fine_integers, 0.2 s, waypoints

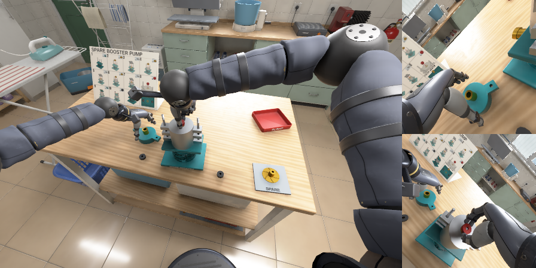R 540 17 208, 0 1 -100, 100 -9 0, 24, tips 15 26 125, 24 65 126, 7 65 126, -10 40 66, -22 39 60. L 664 192 58, 0 0 -100, -84 55 0, 96, tips 15 12 123, 21 -105 124, 4 -106 125, -13 -106 122, -27 -101 104. Base. Head -6 48. Camera 129 -10 587, 67 -7 -74, -11 -99 0
54031,1703,20783,-23100,-21178,-126,2370,1523,2647,12457,2367,6549,12558,653,6486,12573,-958,4027,6607,-2161,3948,5955,66396,19169,5799,14926,-27582,12,9600,1506,1243,12293,2093,-10524,12438,366,-10609,12527,-1292,-10626,12166,-2744,-10075,10417,0,0,0,-1104,8318

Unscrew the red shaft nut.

53981,1758,20776,-26370,-17064,-42,729,1436,2624,12453,2368,5943,12559,653,6167,12523,-958,4028,6618,-2149,3950,5966,66409,19246,5821,14927,-27579,28,9600,1515,1246,12309,2177,-10549,12442,372,-10629,12524,-1279,-10558,12157,-2813,-10397,10218,2,0,5,-1096,8316
